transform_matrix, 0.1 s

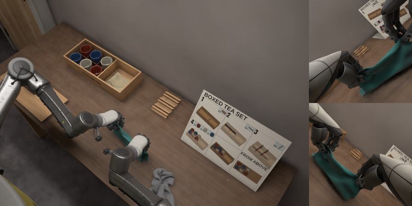R 600 -117 102, 20 4 -98, 96 18 20, 0, tips 18 45 133, 25 61 135, 6 61 135, -11 56 131. L 617 51 78, 17 -3 -98, -97 15 -17, 0, tips 18 -46 132, 24 -60 135, 7 -62 134, -11 -57 132. Base. Camera 230 -558 1300, 41 38 -83, 66 -75 -2
right matrix: -0.183 0.963 0.198 0.600 0.983 0.179 0.037 -0.117 0.000 0.201 -0.980 0.102; gripper: 0.000; thumb: 0.018 0.045 0.133; index: 0.025 0.061 0.135; middle: 0.006 0.061 0.135; ring: -0.011 0.056 0.131
left matrix: -0.157 -0.973 0.171 0.617 -0.988 0.154 -0.029 0.051 0.002 -0.173 -0.985 0.078; gripper: 0.000; thumb: 0.018 -0.046 0.132; index: 0.024 -0.060 0.135; middle: 0.007 -0.062 0.134; ring: -0.011 -0.057 0.132
base: 0.000 0.000 0.000

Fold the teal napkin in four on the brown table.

right matrix: -0.183 0.958 0.221 0.589 0.983 0.178 0.042 -0.117 0.001 0.225 -0.974 0.092; thumb: 0.019 0.056 0.129; index: 0.024 0.053 0.132; middle: 0.006 0.057 0.134
left matrix: -0.157 -0.968 0.197 0.607 -0.988 0.153 -0.032 0.051 0.001 -0.200 -0.980 0.071; thumb: 0.018 -0.053 0.129; index: 0.023 -0.055 0.133; middle: 0.006 -0.060 0.133
